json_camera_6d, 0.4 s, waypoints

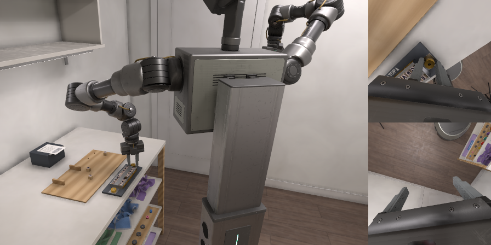R 471 -296 1381, -4 92 39, -95 8 -29, 110. L -263 213 1284, -4 92 39, 93 -11 35, 29. Base. Camera 742, 4 -92 -39
{"right": {"position": [0.471, -0.296, 1.381], "rotation": [0.295, 0.387, -0.873, -0.955, 0.079, -0.287], "gripper": 0.110}, "left": {"position": [-0.263, 0.213, 1.284], "rotation": [-0.366, -0.379, 0.850, 0.930, -0.112, 0.351], "gripper": 0.029}, "base": [0.000, 0.000, 0.000]}

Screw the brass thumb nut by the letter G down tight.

{"right": {"position": [0.471, -0.295, 1.381], "rotation": [0.295, 0.387, -0.874, -0.955, 0.078, -0.287], "gripper": 0.110}, "left": {"position": [-0.263, 0.213, 1.284], "rotation": [0.191, -0.377, 0.906, 0.981, 0.110, -0.161], "gripper": 0.015}, "base": [0.000, 0.000, 0.000]}
